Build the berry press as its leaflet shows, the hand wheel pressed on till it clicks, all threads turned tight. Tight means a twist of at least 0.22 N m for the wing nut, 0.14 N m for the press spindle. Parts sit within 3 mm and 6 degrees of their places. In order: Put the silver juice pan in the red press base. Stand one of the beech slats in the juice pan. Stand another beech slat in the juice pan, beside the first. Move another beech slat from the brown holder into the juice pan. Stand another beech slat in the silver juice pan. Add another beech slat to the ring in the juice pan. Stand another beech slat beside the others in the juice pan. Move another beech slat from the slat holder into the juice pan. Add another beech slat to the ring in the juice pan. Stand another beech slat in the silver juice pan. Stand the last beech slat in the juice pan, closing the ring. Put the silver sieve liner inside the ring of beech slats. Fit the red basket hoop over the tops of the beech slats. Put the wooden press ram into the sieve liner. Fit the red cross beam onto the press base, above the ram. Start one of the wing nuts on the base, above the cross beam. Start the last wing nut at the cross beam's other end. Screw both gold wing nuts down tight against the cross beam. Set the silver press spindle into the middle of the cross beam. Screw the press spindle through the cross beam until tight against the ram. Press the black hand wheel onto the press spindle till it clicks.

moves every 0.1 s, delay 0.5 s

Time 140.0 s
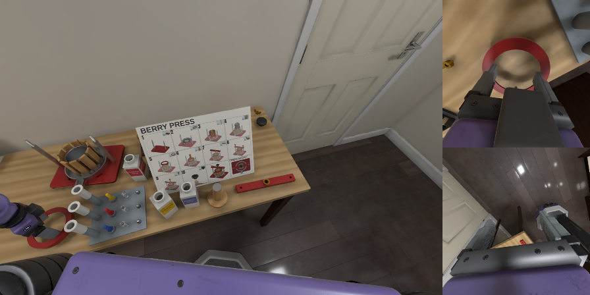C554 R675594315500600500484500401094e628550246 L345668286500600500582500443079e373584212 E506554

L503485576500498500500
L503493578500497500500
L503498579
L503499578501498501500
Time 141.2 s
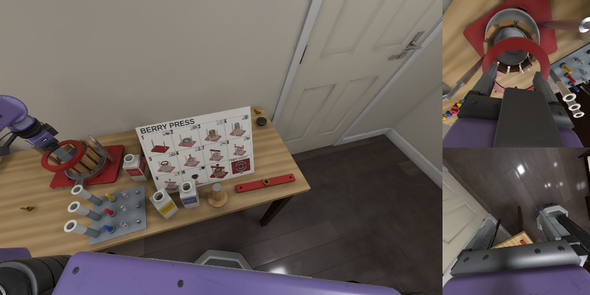C554 R675594315500600500484500401094e628550246 L348641346501600499586499449079e369572266 E506554

hold
hold
hold
L500500499
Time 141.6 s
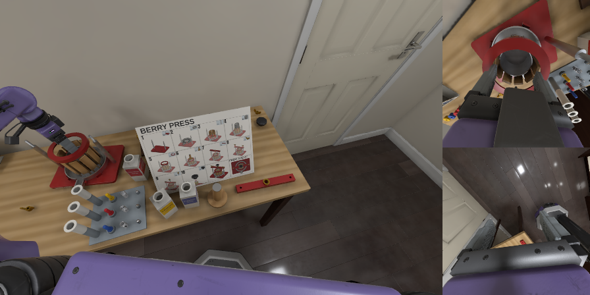C554 R675594315500600500484500401094e628550246 L348641353500600500586500450079e372572274 E506554

L500501498
L500503498
L500505499500500499500
L500506499
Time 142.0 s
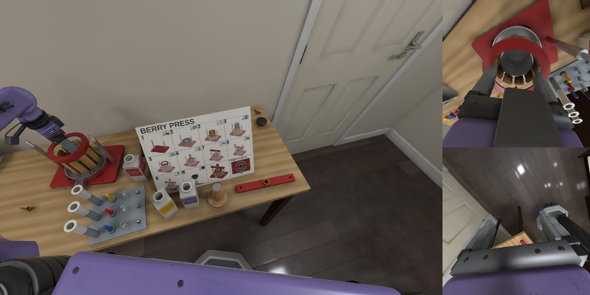C554 R675594315500600500484500401094e628550246 L348641353500600500586500450079e372572274 E506554

L500507500
L500507500
L501507500
L501507500
L500507499
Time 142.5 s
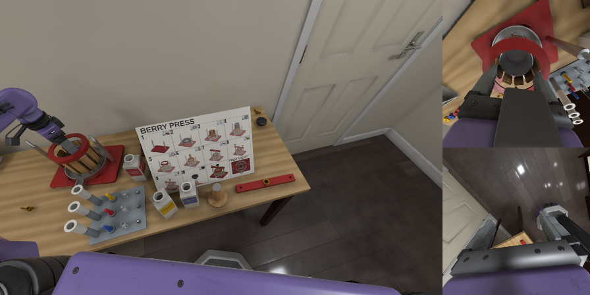C554 R675594315500600500484500401094e628550246 L348642353500600500586500450079e372572274 E506554

L500507500
L500507500
L500505500
hold
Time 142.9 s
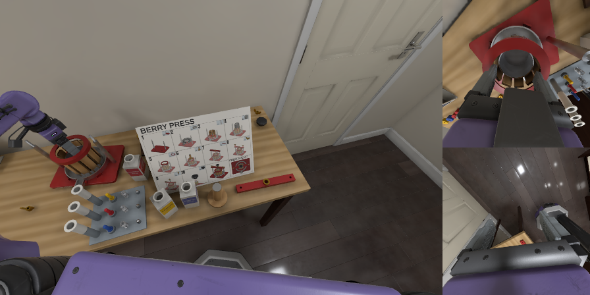C554 R675594315500600500484500401094e628550246 L348644353501600500586499450079e372572275 E506554

hold
hold
L499505499
L499508499500500500500
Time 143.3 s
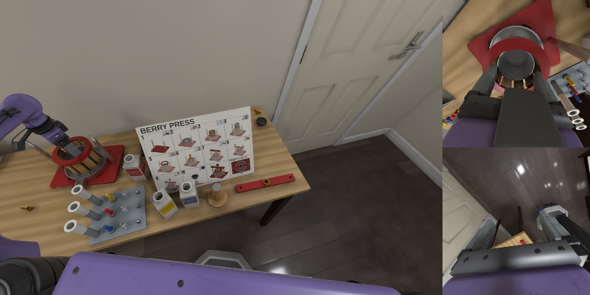C554 R675594315500600500484500401094e628550246 L348647353501600500586499450079e372573275 E506554

L499510499
L499512499
L498513498
hold
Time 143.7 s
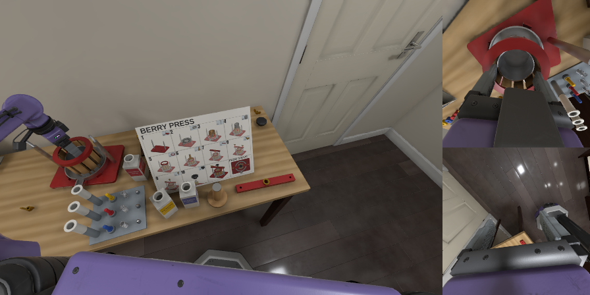C554 R675595315500600500484500401094e627550247 L348647353500600500586500450079e372573275 E506554

L498511500
hold
hold
hold
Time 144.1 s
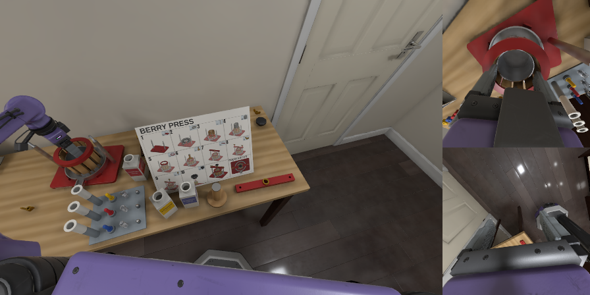C554 R675595315499600500484500401094e627550247 L347648354499600500586501450079e371573276 E506554

hold
L498505500499500500490
L499502500
L499498501
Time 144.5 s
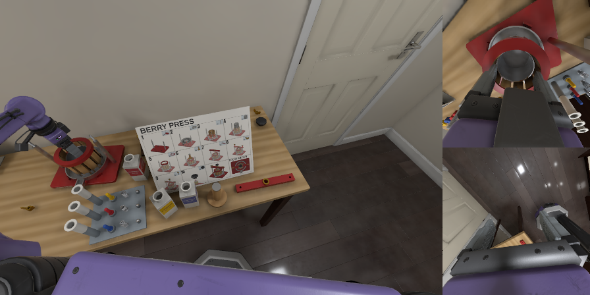C554 R675595315499600500484500401094e627550247 L347648354500600500587500450079e372573276 E506554

L500492500
L502478498
L506462498
L518446496500501499500
